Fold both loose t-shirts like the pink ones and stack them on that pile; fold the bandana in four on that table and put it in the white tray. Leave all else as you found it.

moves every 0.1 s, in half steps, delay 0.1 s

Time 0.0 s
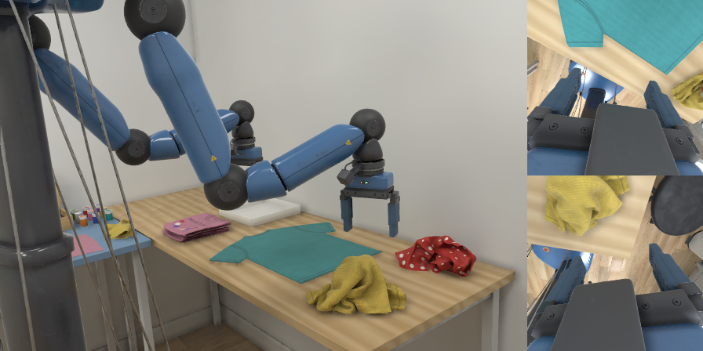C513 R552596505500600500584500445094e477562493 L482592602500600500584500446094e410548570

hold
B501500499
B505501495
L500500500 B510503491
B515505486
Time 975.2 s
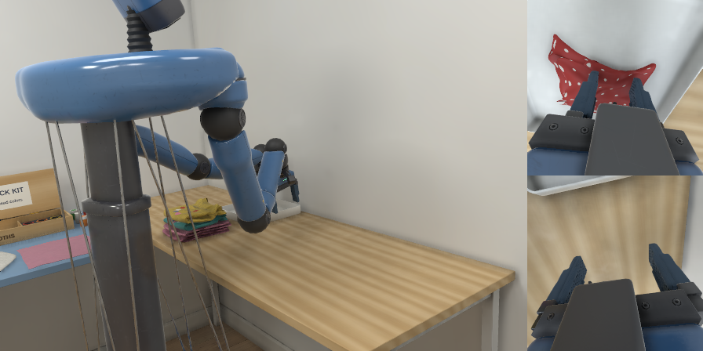C513 R512628685510597522580479556093e485613608 L492643732500600500558501419047e435583677

L499512498
L500510500
L500506500
L500504500
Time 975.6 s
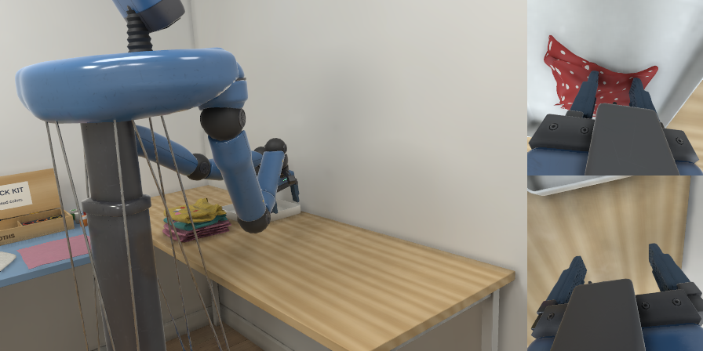C513 R512628685510597522580479556093e485613608 L492645732500600500558501419047e435583676

hold
hold
hold
L500506500
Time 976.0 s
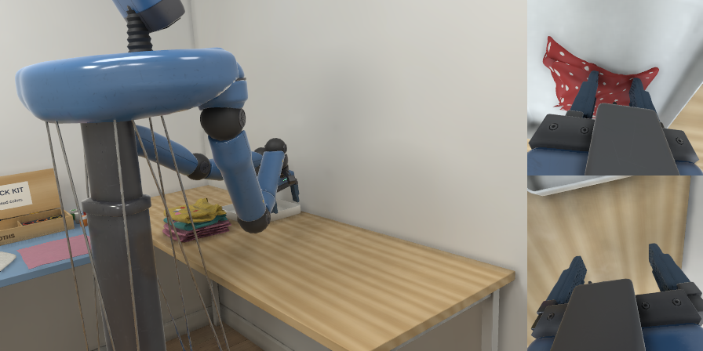C513 R512628685510597522581479556093e485613608 L492646732500600500558501419047e435583677

L500514500
R502500499 L500514500
L499514498
hold
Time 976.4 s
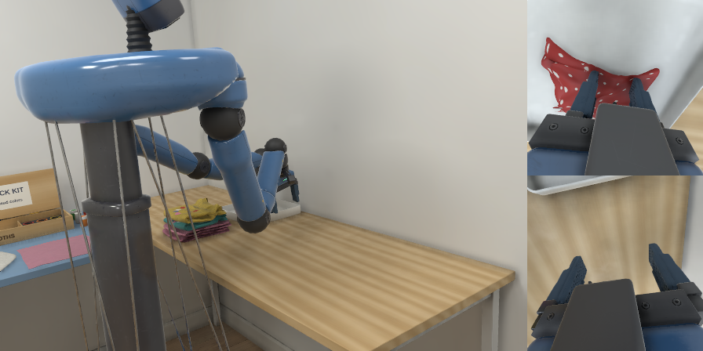C513 R512628685510597522580479556093e485613607 L492647732500600501558500419047e435582677

R501502502 L499516498
L499518498
hold
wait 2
L499518498501500502504
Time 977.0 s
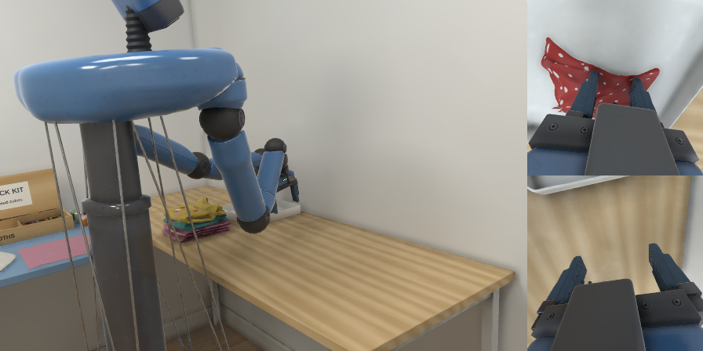C513 R512628684510597522580479556093e485613607 L492647732500600501558500419047e435582677

L497520499
L498520501499500503507
L497520502
L495520503501500502511
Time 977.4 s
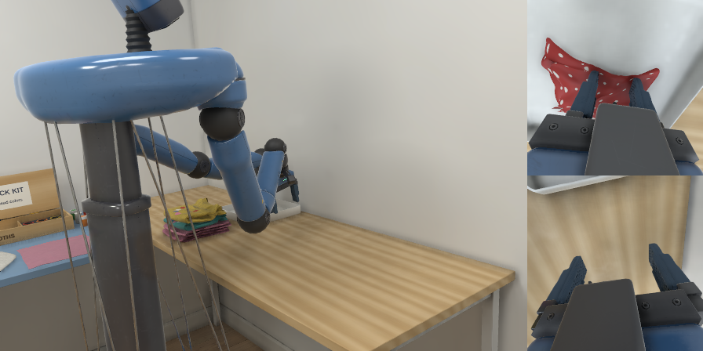C513 R512628684510597522580479555093e485613607 L492647732500600501558501419051e435581677

L495520503
L494520501501500502504
L495520503
L495520503499500503504
